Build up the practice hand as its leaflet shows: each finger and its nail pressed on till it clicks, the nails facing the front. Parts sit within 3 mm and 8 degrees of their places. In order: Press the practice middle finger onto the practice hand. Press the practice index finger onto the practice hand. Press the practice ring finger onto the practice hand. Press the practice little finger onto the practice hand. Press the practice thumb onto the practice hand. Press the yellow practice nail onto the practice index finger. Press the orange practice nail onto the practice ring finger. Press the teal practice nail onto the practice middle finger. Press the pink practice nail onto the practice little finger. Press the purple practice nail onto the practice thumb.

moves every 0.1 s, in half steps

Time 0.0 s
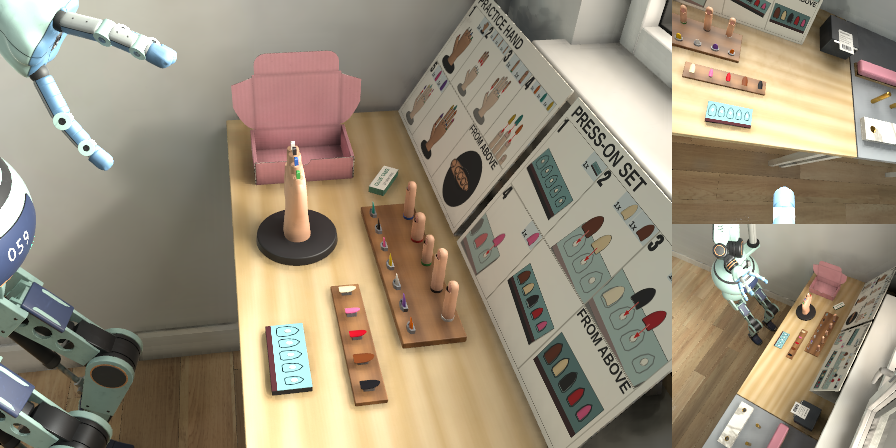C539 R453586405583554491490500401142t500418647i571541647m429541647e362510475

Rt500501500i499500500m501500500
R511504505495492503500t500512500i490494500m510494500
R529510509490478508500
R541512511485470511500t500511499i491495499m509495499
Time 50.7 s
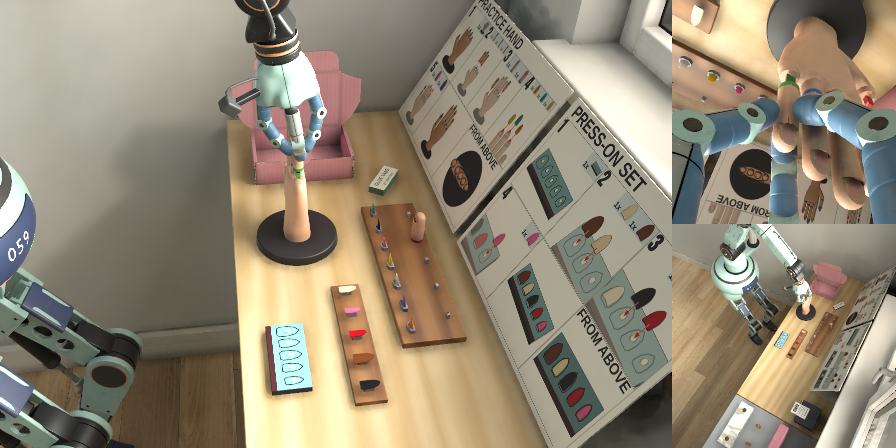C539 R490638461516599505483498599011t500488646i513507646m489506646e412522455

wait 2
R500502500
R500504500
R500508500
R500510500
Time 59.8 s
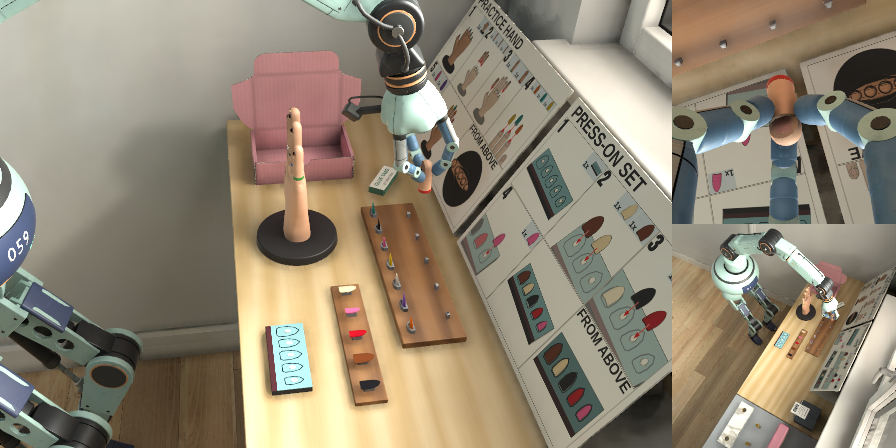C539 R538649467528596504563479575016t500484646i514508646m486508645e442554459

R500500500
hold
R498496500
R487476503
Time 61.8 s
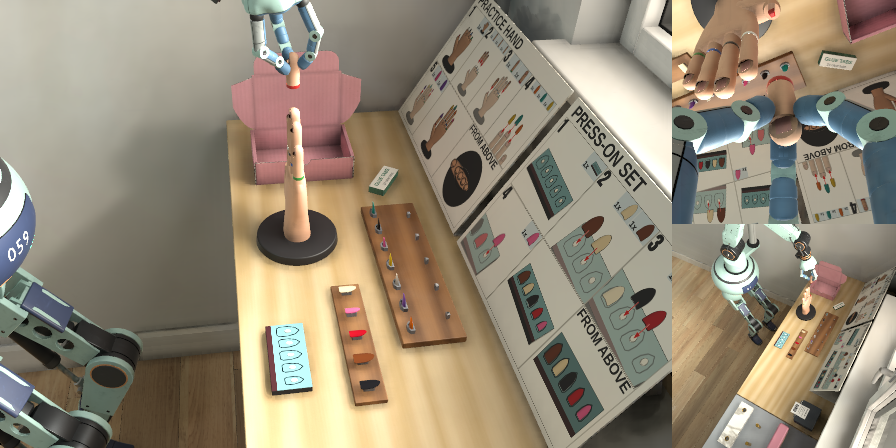C539 R486616485522597504567482572015t500485646i513508646m486508645e399515460

R491554504
R500558500
R500558498
R498560500
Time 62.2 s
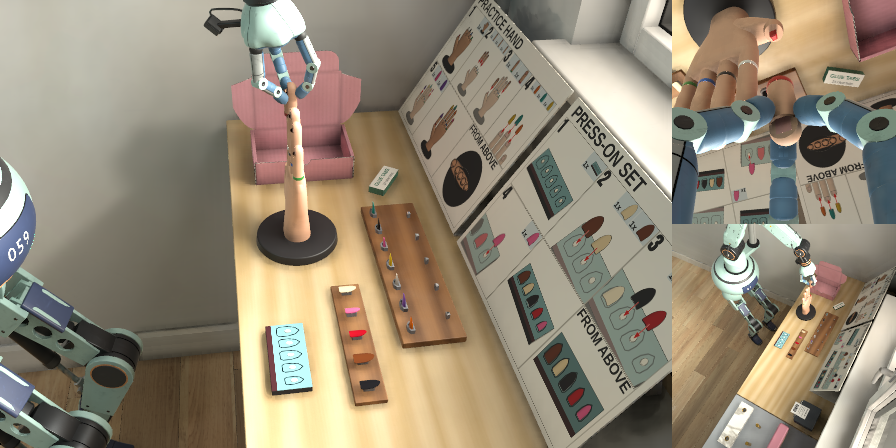C539 R485629485522598504567482572015t500485646i513508646m486508645e404518461

R500558500
R500556500
R500548500
R498528500
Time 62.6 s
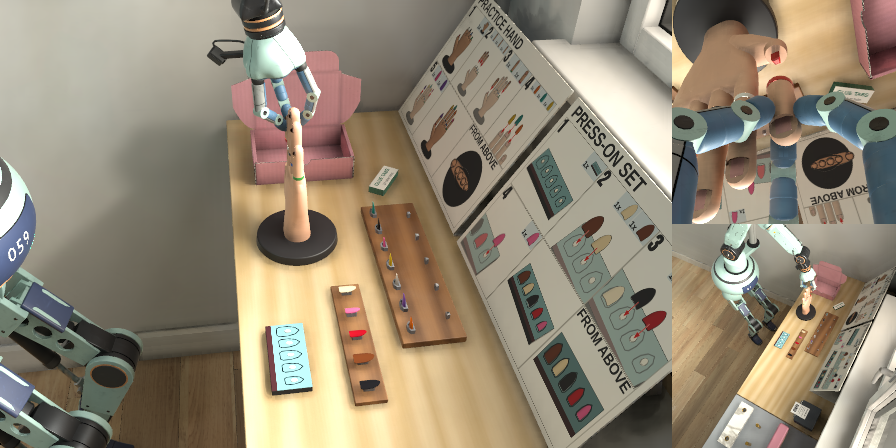C539 R485640485522598504567482572015t500485646i513508646m486508645e410521463

hold
hold
R500500500
R500502500
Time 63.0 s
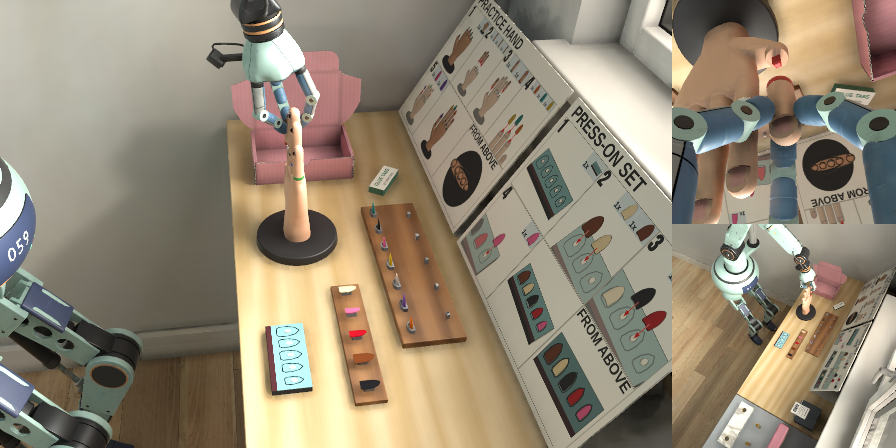C539 R485640485522597504567482572015t500485646i513508646m486508645e410522463

R500516500
R500530500
R500530502
R502524502
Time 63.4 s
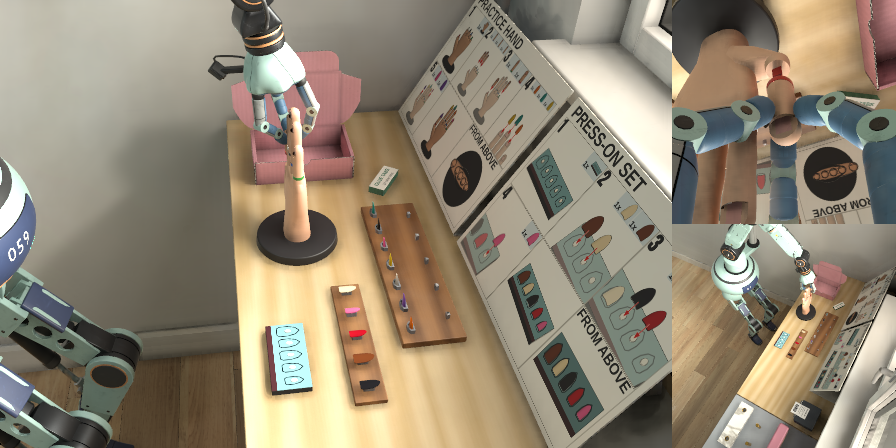C539 R485646486522597504567482572015t500485646i513508646m486508645e413524464

R500514500
hold
hold
hold
R500502500
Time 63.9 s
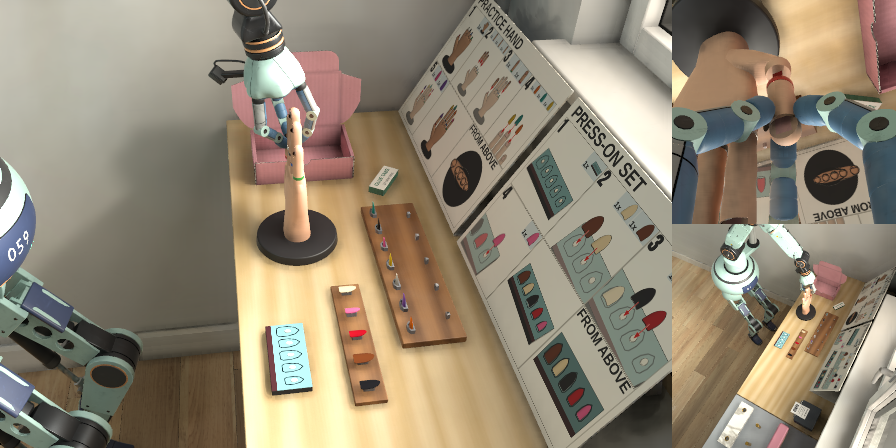C539 R485647486522597504567482572015t500485646i513508646m486508645e414524464

R500504500
R500506500
R500510500
R500514500
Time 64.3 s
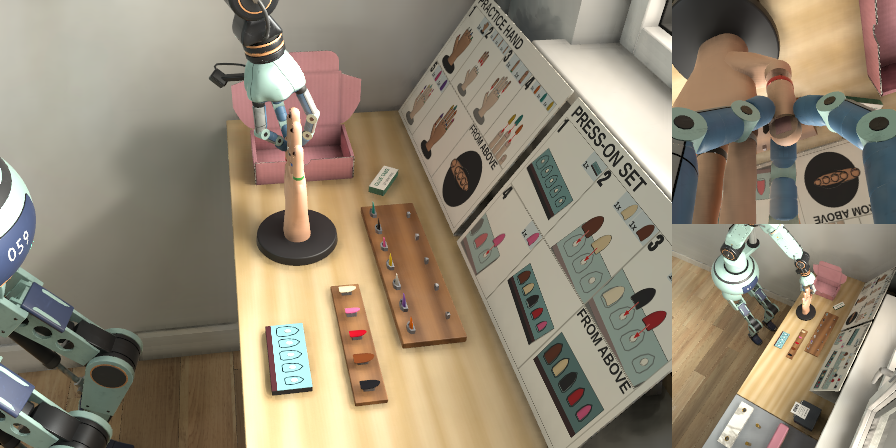C539 R485649486522597504567482572015t500485646i513508646m486508645e415525464

R500516500
R500514500i486490491m514493493
R500510500
hold
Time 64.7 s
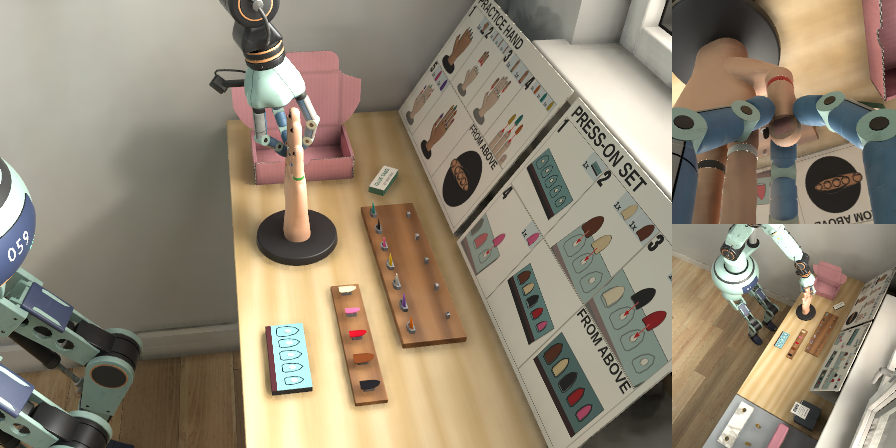C539 R485651485522597504567482572015t500485646i513508646m486508645e416526465

hold
R500500500
R500496500
R500496500
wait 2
R500498500
R500500500t500509496i489493494m510495495
Rt500503498i496498498m504498498
Rt500499500i501500500m499501500
Rt500497500i503501500m497502500
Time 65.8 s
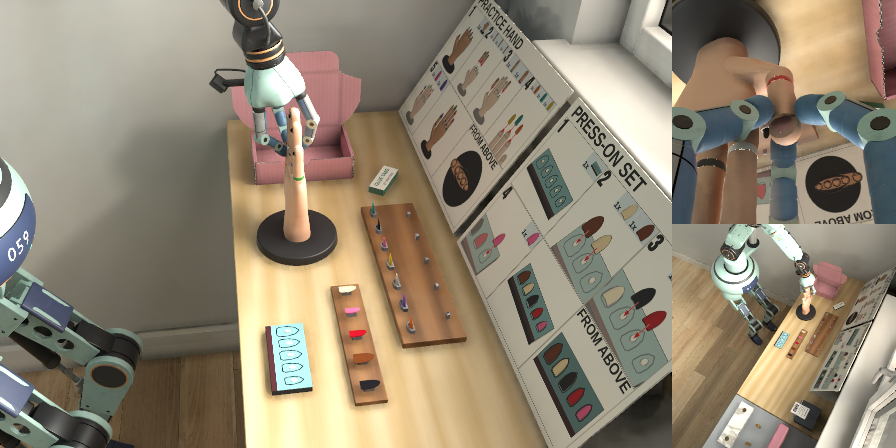C539 R485651485522597504567482572017t500484646i514508646m485508646e416526465

Rt500495500i504502500m496502500
Rt500493500i506504500m494504500
Rm496503500
Rm497502501
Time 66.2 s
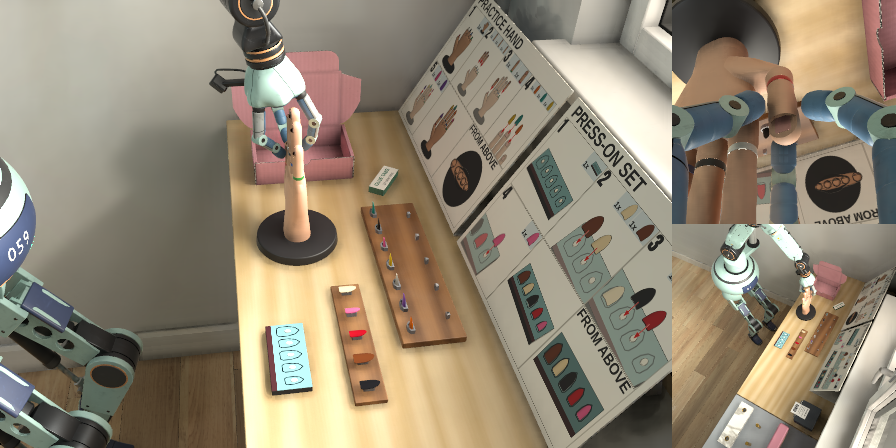C539 R485651485522597504567482572028t500478646i519511646m481511646e416526465

R500496500
R500474500t500500501
R500446500
R500428500
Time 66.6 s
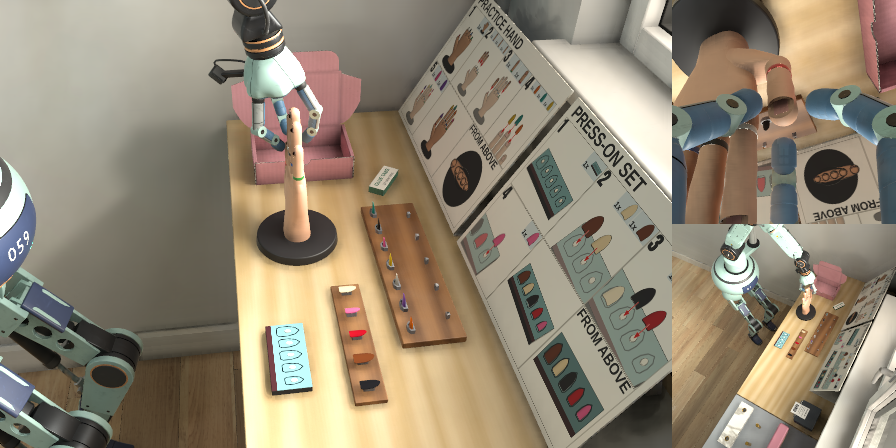C539 R485645485522597504567482572033t500476647i521512646m479512647e413523464

R500420500
R500418500
R504420499
R519426488
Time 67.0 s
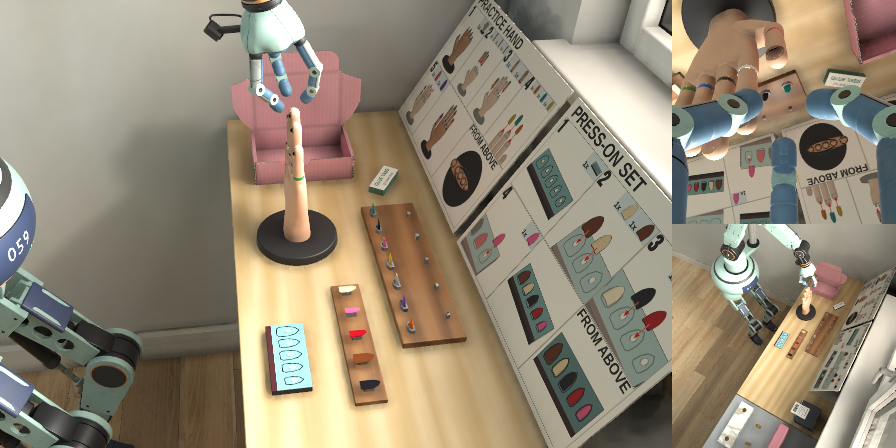C539 R486627485522597504567482572033t500476647i521512646m479512647e403518461

R535440471
R558464452
R578482436
R584492429
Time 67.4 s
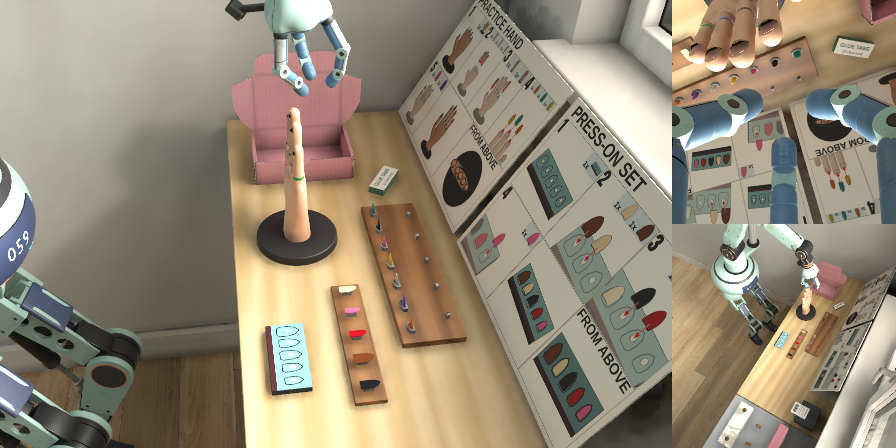C539 R497618476522598504567482572033t500476647i521512646m479512647e407520459

R584490429
R571492440
R556494451
R531496472
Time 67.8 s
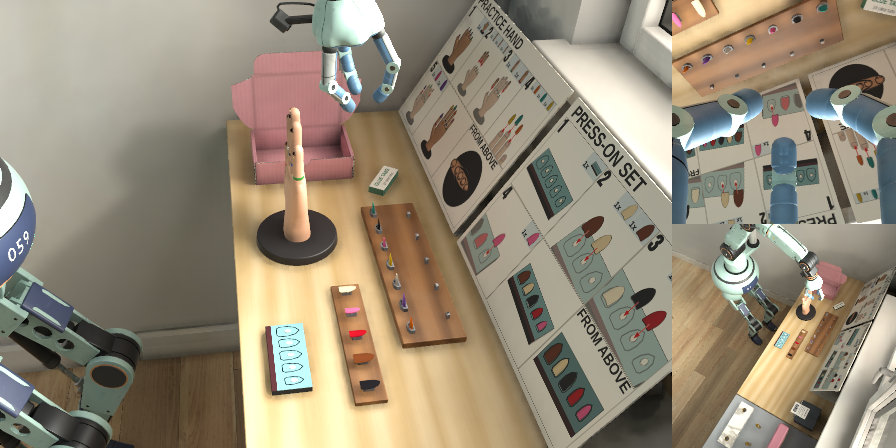C539 R513616462521598504567482572033t500476647i521512646m479512647e418526456

hold
R500500500
hold
Rt500499500
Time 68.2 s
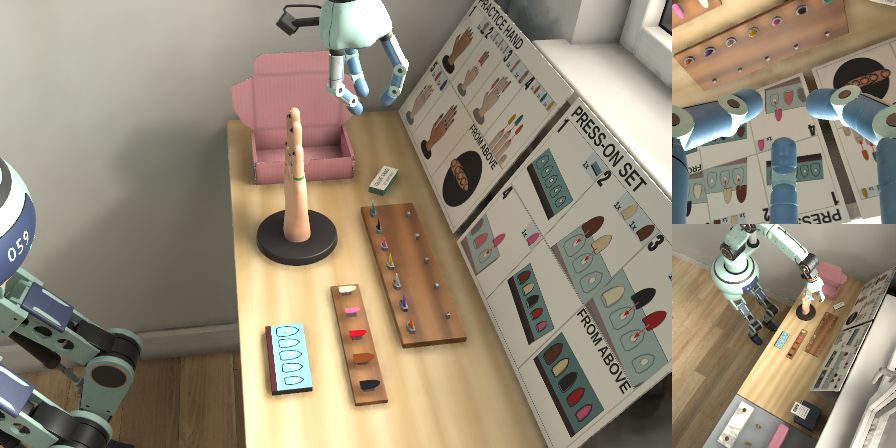C539 R514616461522597504567482572033t500476647i521512646m479512647e418527455

Rt500491502i507504503m493504502
Rt500476505i523513506m477513505
Rt500459503i536521503m460523503
Rt500455498i540523498m461523498
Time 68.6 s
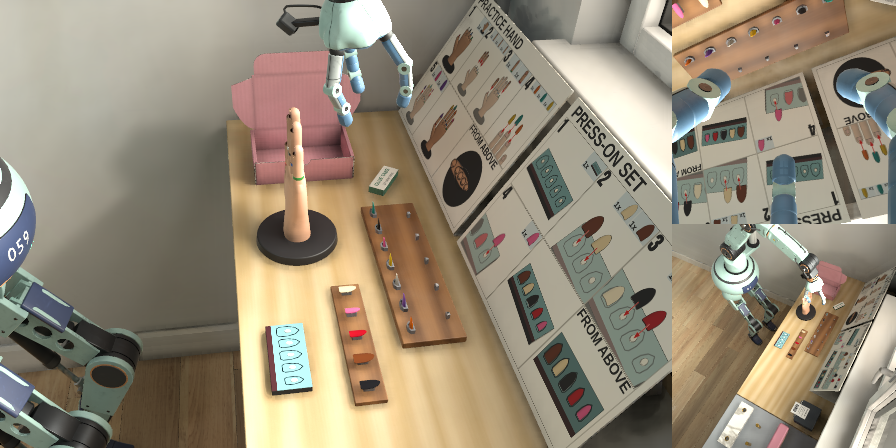C539 R514616461522597504567482572077t500453652i540523652m459523652e418527455

Rt500465495i531518495m469518495
hold
Rt500492498
Rm498501499
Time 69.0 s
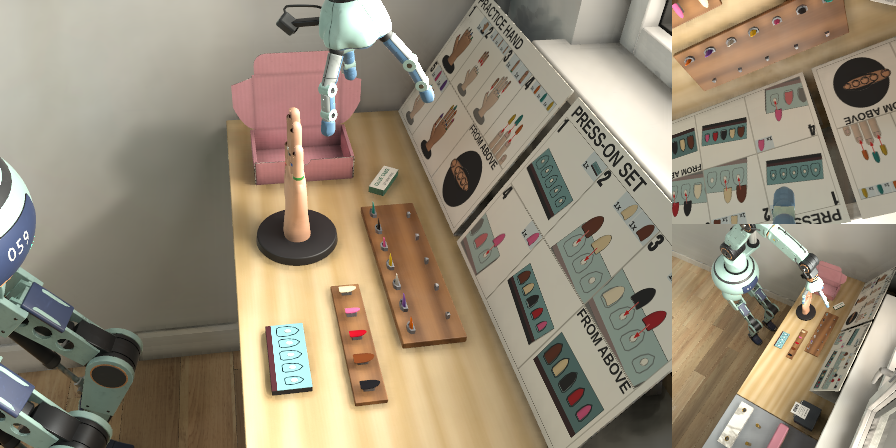C539 R514616461522597504567482572142t500419647i570541647m429541647e418527455

hold
R500502500t500506500i495497499m505497499
R502510498500498500500t500513500i490494500m510494500
R505520497500496502500m510494500
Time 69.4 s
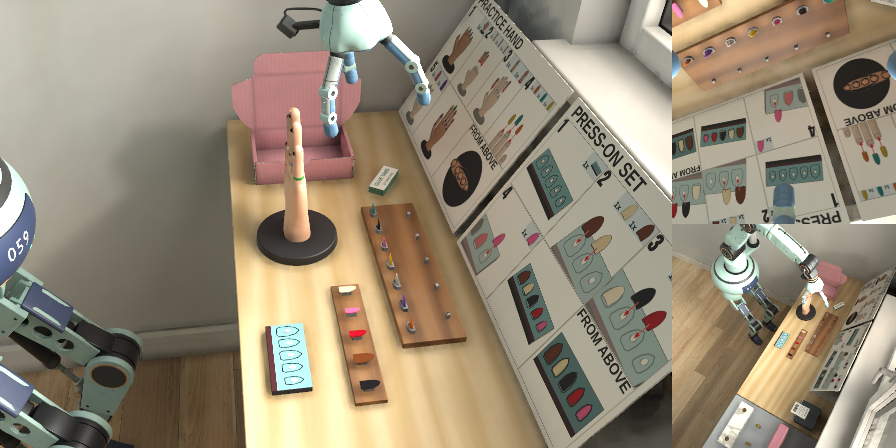C539 R514617461522598504566482573131t500427647i563537647m436537647e419527455

R507524495500496502500t500509500i491495500m510494500
R505524495498494502500t500506500i491495500m509495500
R505522495498494502500t500505500i491495500m509495500
R505524495500494502500t500505500i491495500m509495500
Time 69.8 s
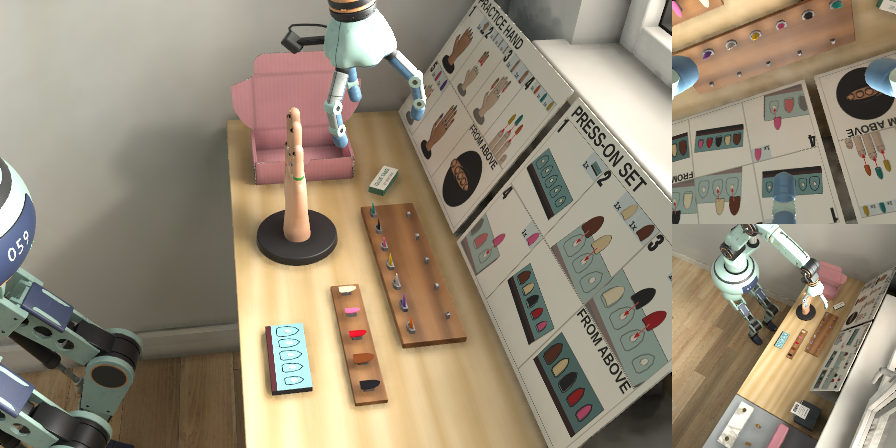C539 R515622460520598504563484576109t500435647i553531647m447531647e422530455

R505526495500496502500t500506500i491495500m509495500
R505524495500496500500t500507500i491495500m509494500
R505524495498494500500t500508500i491494500m510494500
R505524495498494502500t500508499i490494498m510494497
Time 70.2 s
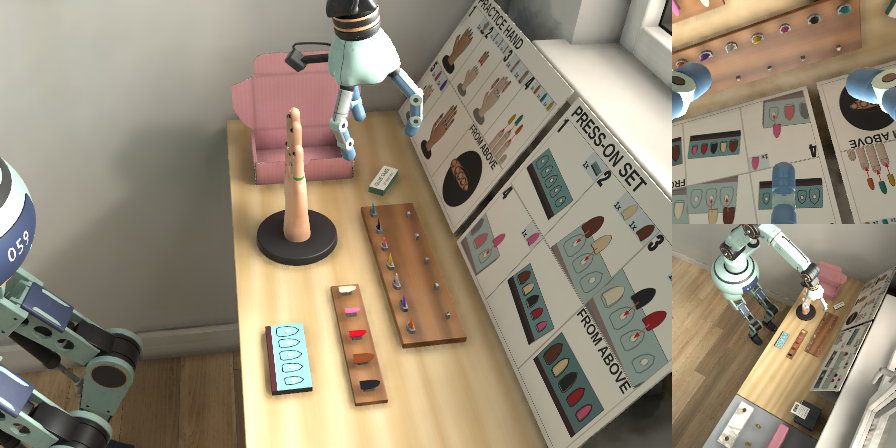C539 R516628458519598504560485578087t500444647i543525647m458524647e425532455

R505524495500494502500t500508499i490494494m510494493
R505524495500496502500t500508500i489494490m510494489
R505524495500496502500t500509499i489494487m511494488
R507522495498494502500t500512494i490494491m510495492
